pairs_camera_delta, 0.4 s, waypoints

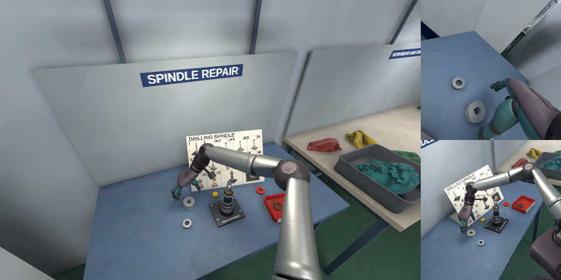R -108 255 804, 0 81 59, -90 25 -35, 96, tips 15 -12 123, 24 105 125, 6 106 125, -10 40 66, -21 39 60. Base. Camera 765, 0 -81 -58

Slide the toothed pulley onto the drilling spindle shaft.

position x=+0 y=+39 z=+28 grip=-12 thumb thumb_x=+0 thumb_y=+10 thumb_z=+2 index index_x=+0 index_y=-7 index_z=+2 middle middle_x=+1 middle_y=-11 middle_z=+0 ring ring_x=+0 ring_y=+0 ring_z=-1 little little_x=+0 little_y=+1 little_z=-1 | base forward=+0 left=+0 turn_left=+0.0
